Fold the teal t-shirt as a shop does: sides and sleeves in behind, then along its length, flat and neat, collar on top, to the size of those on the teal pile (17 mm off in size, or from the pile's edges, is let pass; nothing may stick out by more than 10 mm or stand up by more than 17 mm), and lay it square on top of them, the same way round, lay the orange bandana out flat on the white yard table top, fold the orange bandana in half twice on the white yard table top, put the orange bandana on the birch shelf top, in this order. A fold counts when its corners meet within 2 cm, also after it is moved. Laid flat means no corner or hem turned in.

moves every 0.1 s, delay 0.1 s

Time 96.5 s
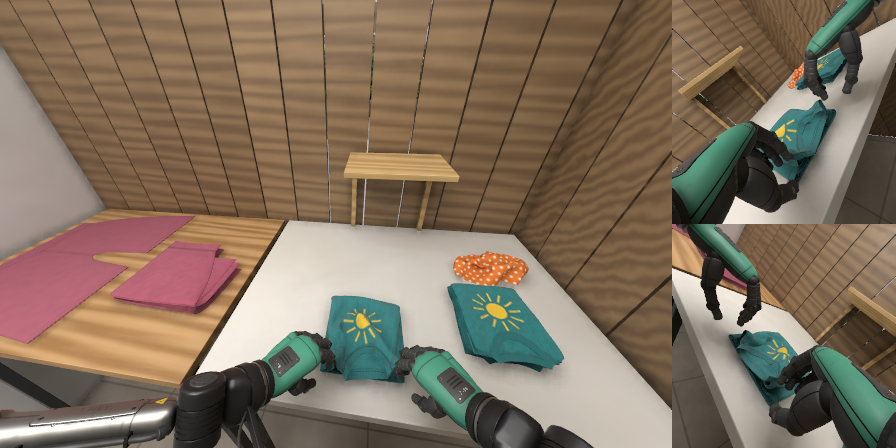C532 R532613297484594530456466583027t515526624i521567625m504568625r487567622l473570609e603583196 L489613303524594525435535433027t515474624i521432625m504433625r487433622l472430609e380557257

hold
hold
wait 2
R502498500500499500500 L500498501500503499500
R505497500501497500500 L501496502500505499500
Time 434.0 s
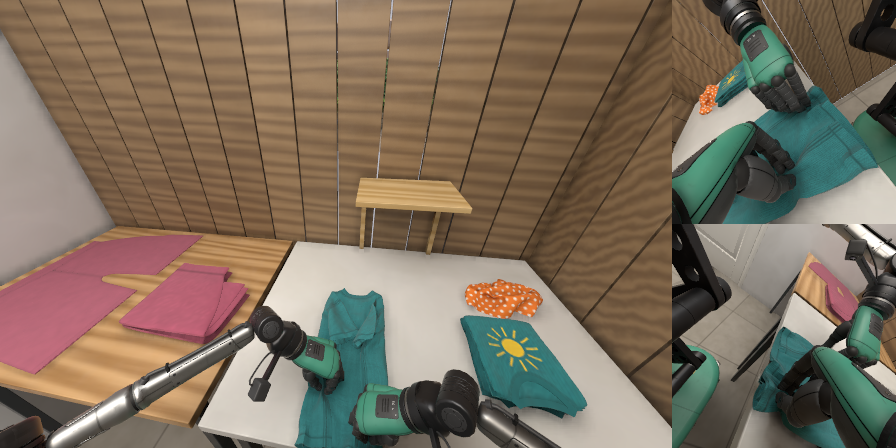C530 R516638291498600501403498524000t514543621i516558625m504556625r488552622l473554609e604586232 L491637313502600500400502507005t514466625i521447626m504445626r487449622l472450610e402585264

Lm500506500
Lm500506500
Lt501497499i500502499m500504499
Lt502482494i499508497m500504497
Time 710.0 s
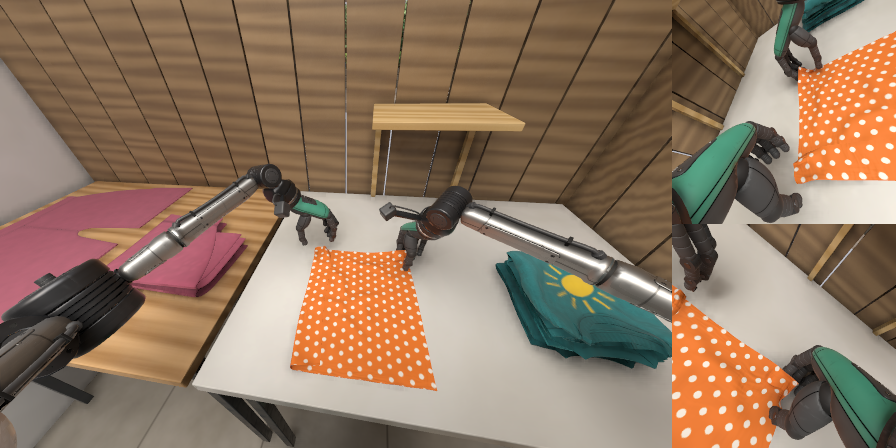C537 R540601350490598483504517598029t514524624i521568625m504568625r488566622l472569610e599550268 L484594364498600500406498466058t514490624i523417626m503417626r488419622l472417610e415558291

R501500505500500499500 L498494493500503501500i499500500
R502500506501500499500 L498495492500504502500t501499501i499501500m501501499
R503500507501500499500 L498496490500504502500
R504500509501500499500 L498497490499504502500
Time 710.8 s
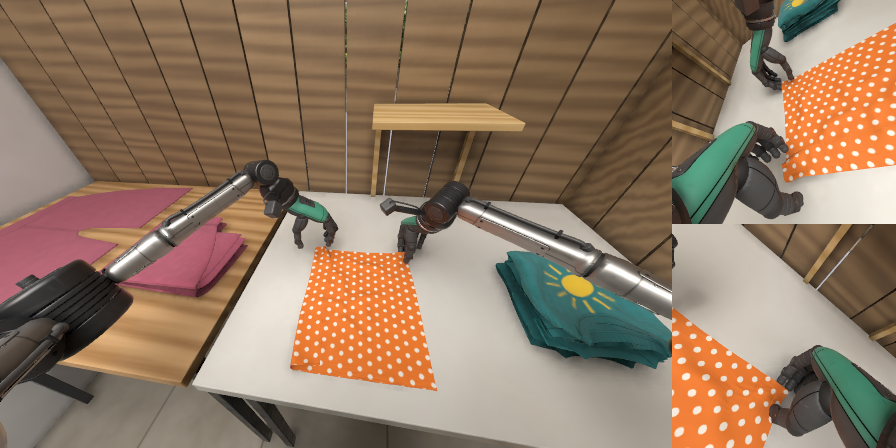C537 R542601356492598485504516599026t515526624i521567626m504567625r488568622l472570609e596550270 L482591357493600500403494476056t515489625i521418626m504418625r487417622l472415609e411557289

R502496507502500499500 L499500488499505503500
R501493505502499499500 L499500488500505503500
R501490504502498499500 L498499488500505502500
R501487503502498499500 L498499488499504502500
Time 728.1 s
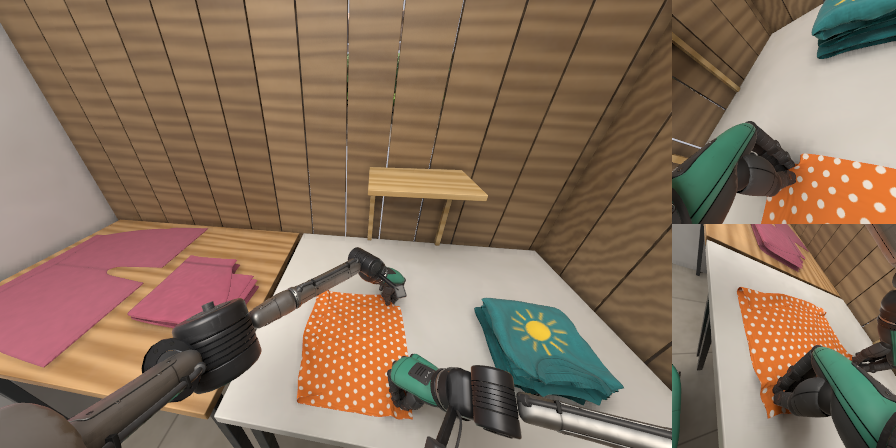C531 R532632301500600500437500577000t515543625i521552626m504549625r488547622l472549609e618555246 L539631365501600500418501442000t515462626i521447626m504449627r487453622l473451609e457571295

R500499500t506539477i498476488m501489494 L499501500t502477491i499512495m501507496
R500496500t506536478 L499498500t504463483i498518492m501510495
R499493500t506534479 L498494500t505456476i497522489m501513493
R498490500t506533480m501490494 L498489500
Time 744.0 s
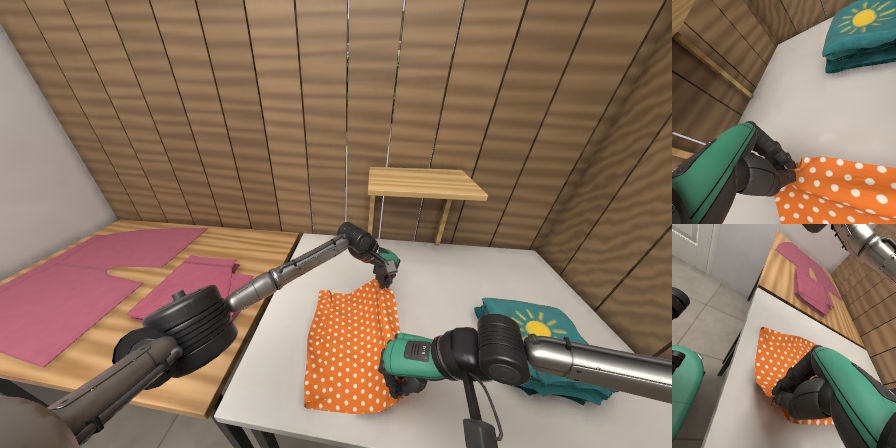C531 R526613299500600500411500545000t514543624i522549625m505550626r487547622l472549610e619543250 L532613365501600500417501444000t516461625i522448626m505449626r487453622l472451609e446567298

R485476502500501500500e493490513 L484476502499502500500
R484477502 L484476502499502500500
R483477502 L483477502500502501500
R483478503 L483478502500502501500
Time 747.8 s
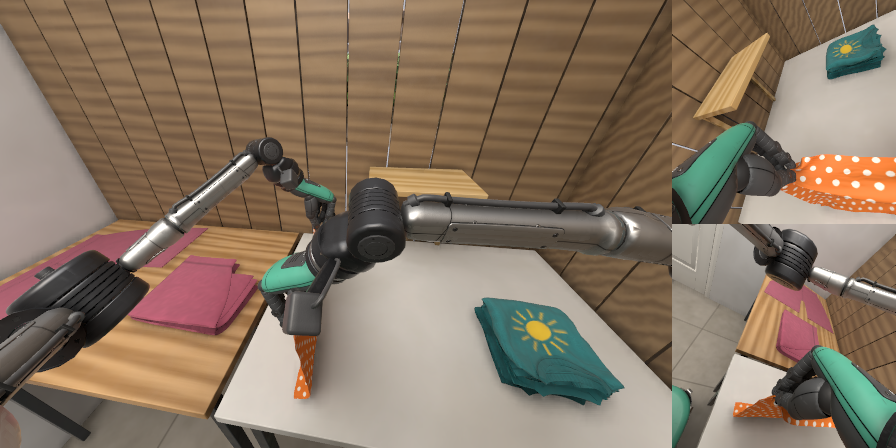C531 R483568301500600500408500540000t514543624i522548625m505550626r487547622l472549610e589525281 L489568366500600500410500456000t516461625i522448626m505449626r487453622l472451609e417552298

R502497490500492500500e503499498 L503498490
R503499491500492500500 L505499492500499499500
R507500493500494500500 L509500494500499499500
R512502494500496499500 L513501494500499499500
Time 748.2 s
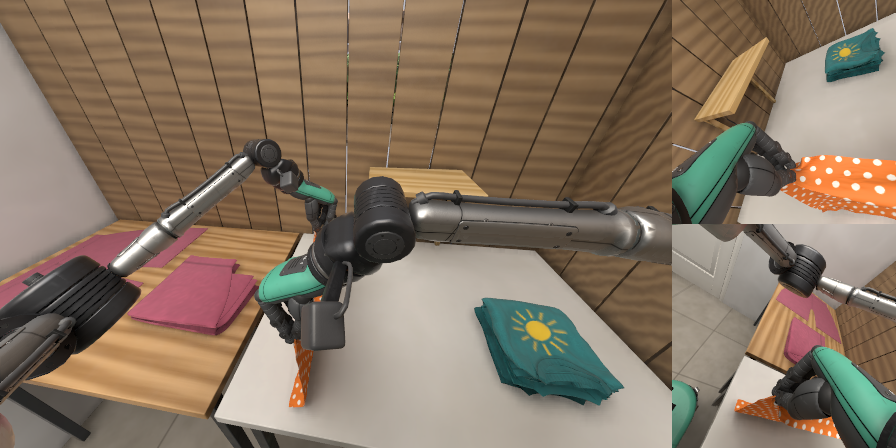C531 R484567297500600500405500530000t514543624i522548625m505550626r487547622l472549610e590525281 L490567362501600501411502455000t516461625i522448626m505449626r487453622l472451609e415553297

R518504494499497498500 L519504494500499499500e505500502
R522506493499497498500 L523506494
R524507493 L525507494501499500500
R524508494500497499500 L525508494501499499500
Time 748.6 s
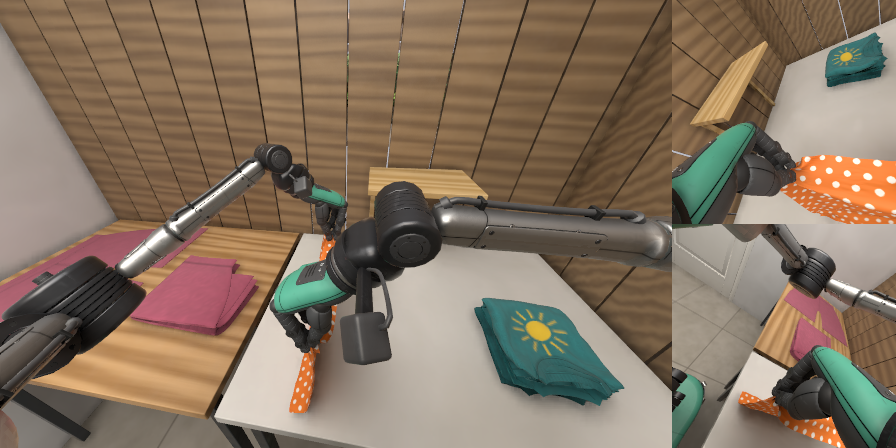C531 R490569294502600499403502525000t513544624i522548625m505551627r487547622l472549610e596526277 L497569360503600501412503453000t516461625i522448626m505449626r487453622l472451609e417554298

R522510496500497498500 L523510495501499499500
R520512497499497498500 L520512496501499499500
R518514497499497498500 L519515497501499499500
R518517497 L519518497500498499500
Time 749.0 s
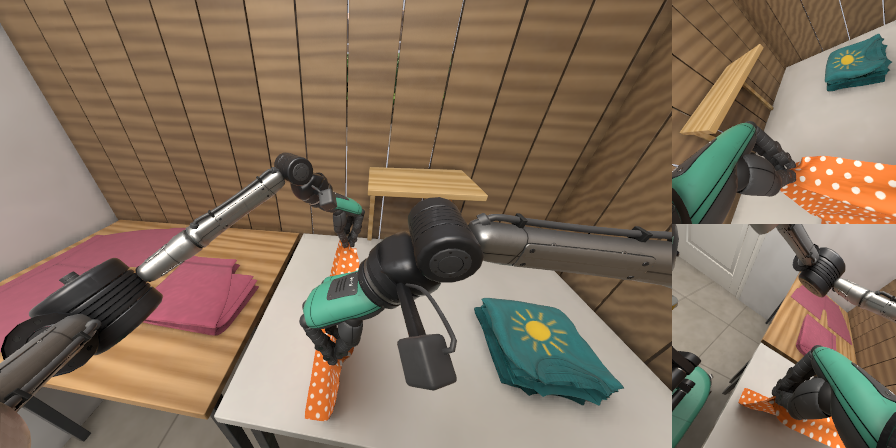C531 R499573293504600499402504521000t513544624i522548625m505551627r487547622l472549610e603529272 L506573358504600502412504452000t516461625i522448626m505449626r487453622l472451609e421556299

R518520497500498499500 L519521497
R519522496500497499500e513507486 L518522497501499499500
R518524497500497498500 L518524496501499499500
R517525497500497498500 L518526496
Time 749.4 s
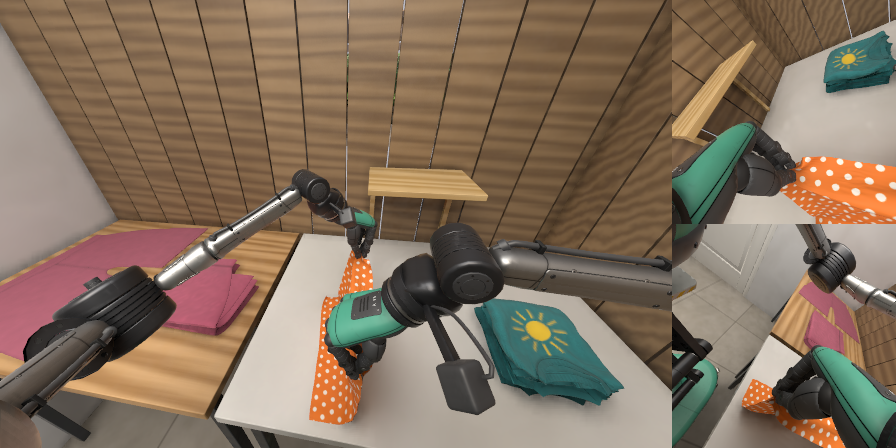C531 R507581291505600499402505517000t513544624i522548625m505551627r487547622l472549610e608533267 L514581357505600503413505451000t516461625i522448626m505449626r487453622l472451609e425560299

R517525497500497499500 L518526497501499499500
R518525497499497499500 L518526497501499499500
R518524497499498499500t507536479 L518524496
R518523497500498498500 L518523496500499499500
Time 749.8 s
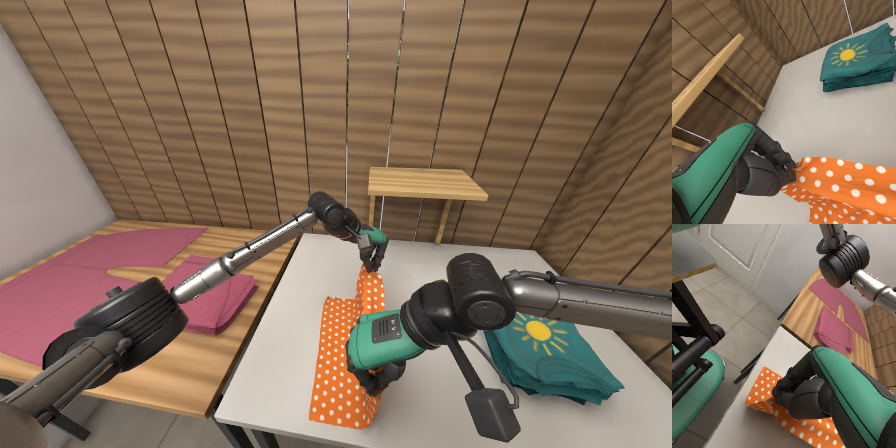C531 R514591290507600499401507513000t513544624i522548625m505551627r487547622l472549610e613537261 L521591356506600504414507449000t516461625i522448626m505449626r487453622l472451609e429564298

R517522497 L518522497501499499500
R518521497500501499500 L518521497501499499500
R518521497500503500500 L518521496501499499500
R519521497500503500500 L518522496501498499500
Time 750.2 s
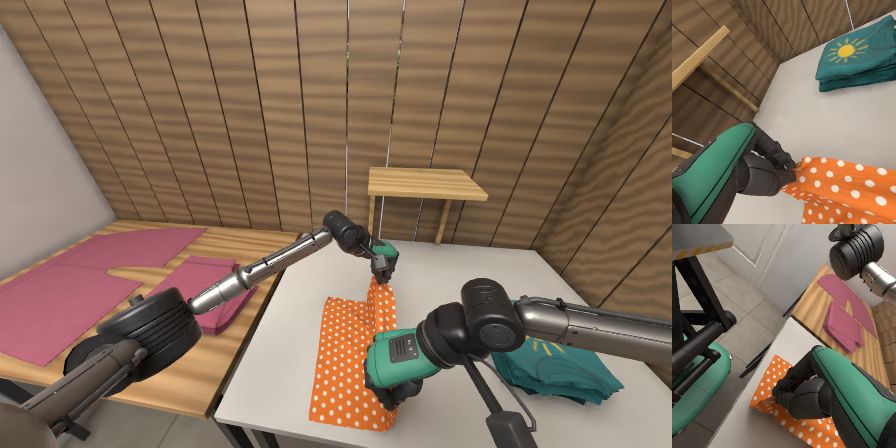C531 R521600289509600499401509512000t513544624i522548625m505551627r487547622l472549610e617541255 L529600355507600504415508448000t516461625i522448626m505449626r487453622l472451609e434568297

R519522496500503500500 L519522496
R518521497500503500500 L519521497e514504498
R518521497500503500500 L518520497501499499500
R518520497500503500500 L517520497
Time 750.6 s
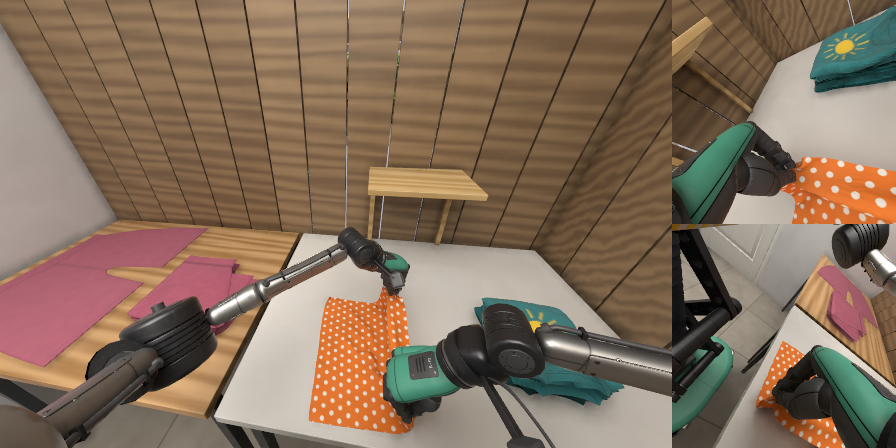C531 R529609288509600498402509516000t513544624i522548625m505551627r487547622l472549610e620543248 L537609354507600505416509447000t516461625i522448626m505449626r487453622l472451609e440571296

R517518497500503500500 L517519497501499499500
R516516497500503500500 L517516497501499499500
R515514498500504500500m500485492 L515514497
R515513498500504500500 L514513498501499499500
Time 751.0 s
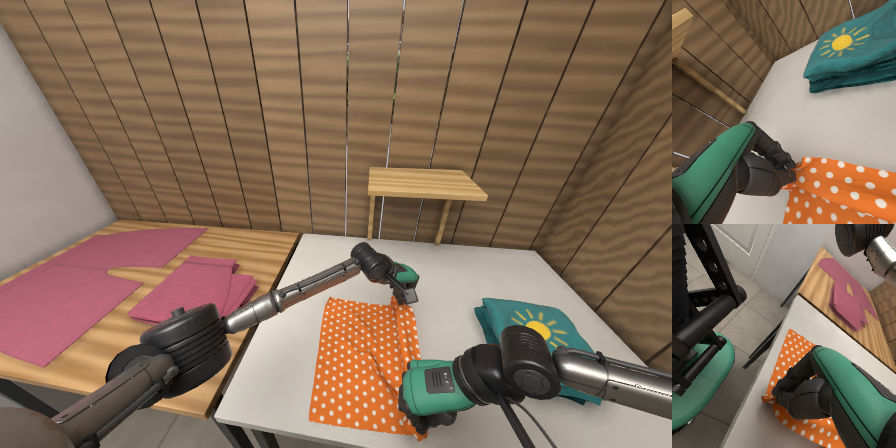C531 R536617287508600498402509520000t513544624i522548625m505551627r487547622l472549610e623544241 L544617353508599506417510446000t516460625i522448626m505449626r487453622l472451609e446573295

R514512498500503500500 L514511498500498499500
R513511497500503500500 L513510498500498499500
R513510498500503500500 L512509497501499499500
R512509498500503500500 L512509497
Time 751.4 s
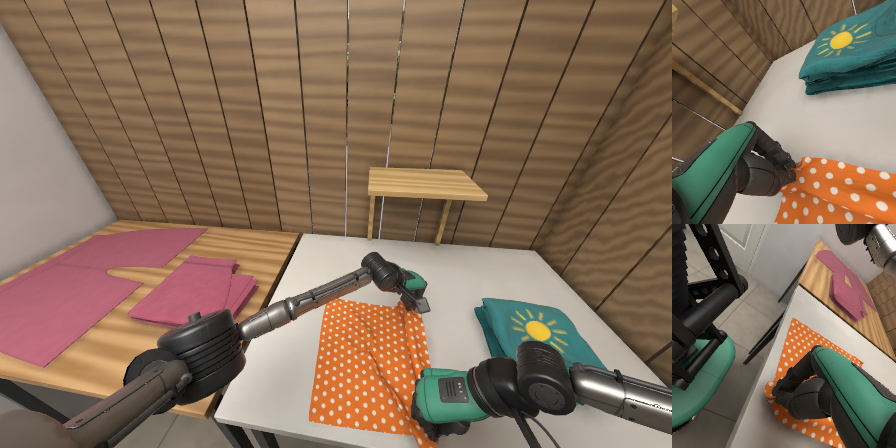C531 R542622286508600498404509525000t513544624i522548625m506551627r487547622l472549610e624545236 L549622352509599506418511444000t516460625i522448626m505449626r487453622l472451609e451575293

R511508498500503500500 L511508498501499499500
R509506499 L510506499
R508505499500502499500 L507505500
R507504499500502499500 L507503499500499499500
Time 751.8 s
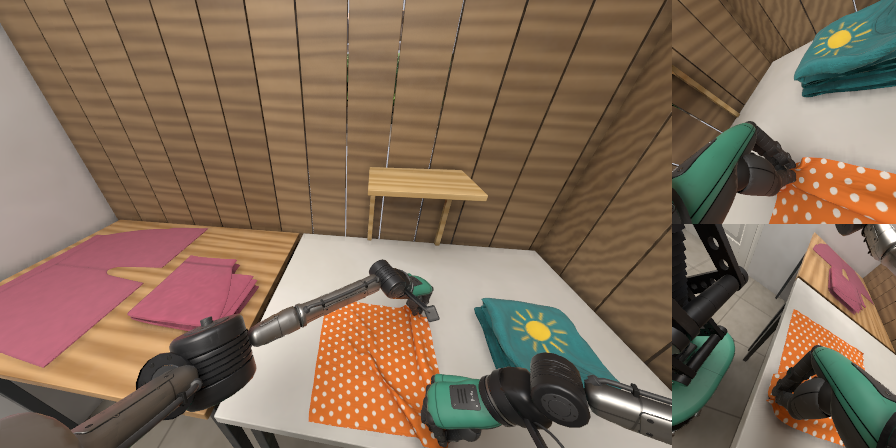C531 R546625286508600498404508528000t513544624i522548625m506551627r487547622l472549610e625544232 L554625351510599507419513443000t516460625i522448626m505449626r487453622l472451609e455576292

R506503499500502500500 L505503499
R505502499 L505502499
R503501499500501500500
R502501499500501500500 L502500500
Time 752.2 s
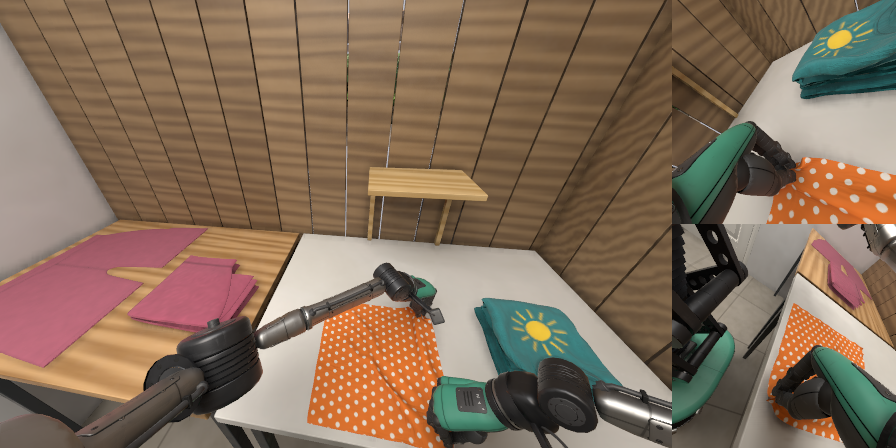C531 R549627285508600497405509530000t513544624i522548625m506551627r487547622l472549610e625544231 L556627351511599507419513443000t516460625i522448626m505449626r487453622l472451609e458576292

L501500500
hold
hold
hold
R501501500500500501500 L501501500500500501500
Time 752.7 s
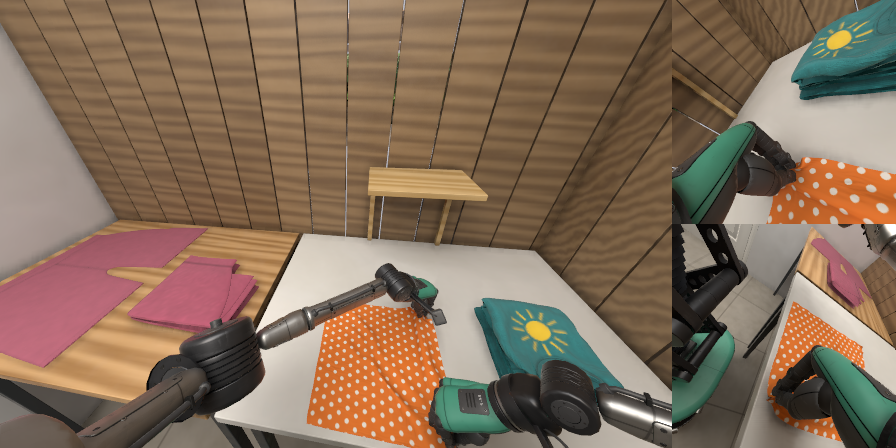C531 R549627285508600497405509531000t513544624i522548625m506551627r487547622l472549610e626544230 L557627351511599507419513443000t516460625i522448626m505449626r487453622l472451609e459576291

R502503500501499502500 L501504500499500502500
R503506499501498503500 L503506500498500503500e509493503
R504508499501497503500 L503507501497500504500e512490504
R504508499501497504500 L504507501497500505500e515489503
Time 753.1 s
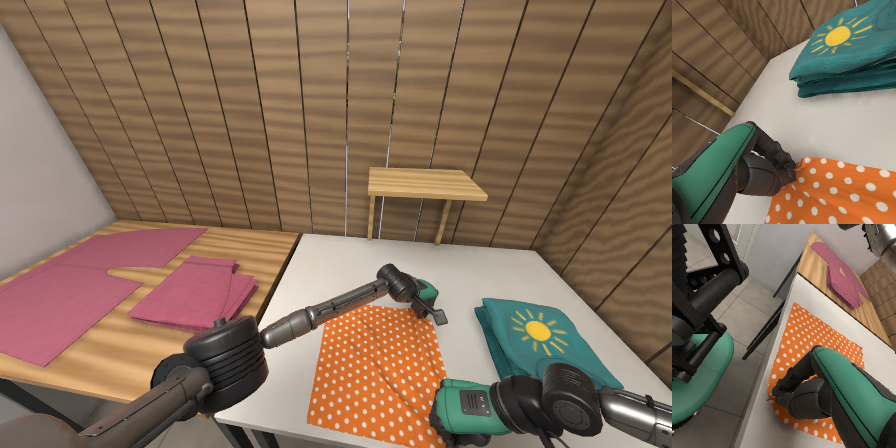C531 R550628285506600498405506530000t513544624i522548625m506551627r487547622l472549610e626544229 L557629351509599506419511442000t516460625i522448626m505449626r487453622l472451609e460575292

R503508499501497504500 L503508501497499505500e515490502
R503507499501498503500 L503506500497500504500e513490502
R502505500501498502500 L502504501498500503500e510492501
R502503500 Le505496500
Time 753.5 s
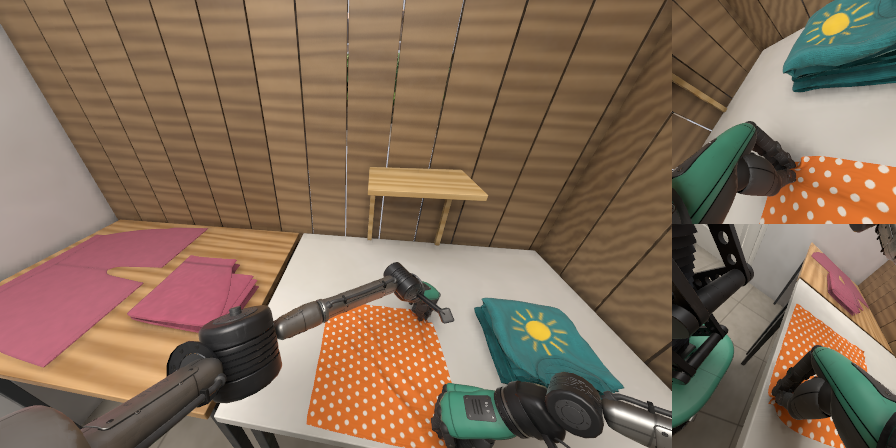C531 R551631285501600500403501526000t513544624i522548625m506551627r487547622l472549610e626545228 L559631351502600502419503442000t516460625i522448626m505449626r487453622l472451609e466570293

hold
hold
R502503499i496479489 L501503501499500501500t504459477i497522489
R504503499t505523488i498491496m499493495r499506501l499505500 L502503502t502471486i498513494m499505496r500493501l498494501e508494500
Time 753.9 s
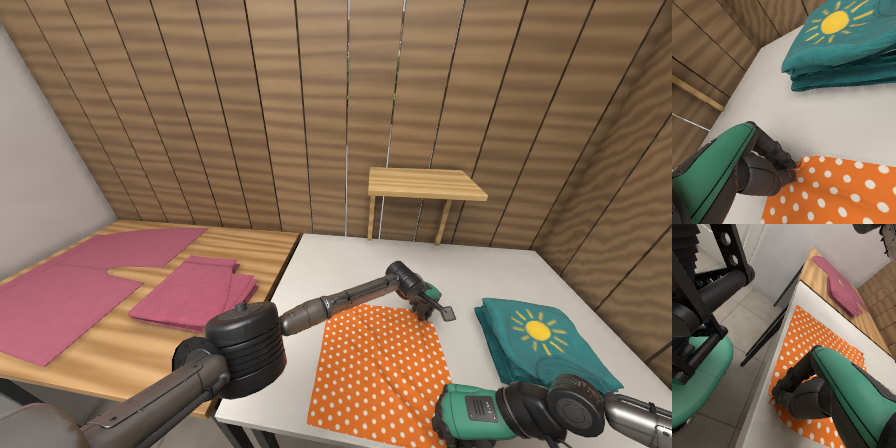C531 R551631285500600500403500525000t513544624i522548625m506551627r487547622l472549610e626545228 L559631351501600501419502442000t516460625i522448626m505449626r487453622l472451609e468569293

R505503499t502499498i499507500m498511500r499518502l498514501 L503503502499500501500t500498497i499494499m499489499r499484501l498482501e508492501
R505503499t502480501i500517500m499516499r499525501l500521500 L503503503t499517499i499482500m499480499r499477500l500476500e506493501
R504502499t503476501i499523500m500515499r500517499 L503502502t499522500i499480500m500482500r501484500l501481499e506495501
R503501499t503478501i499521499m500517499r501510498 L502502503t499521500i499478499m500485500r501492499e506495500
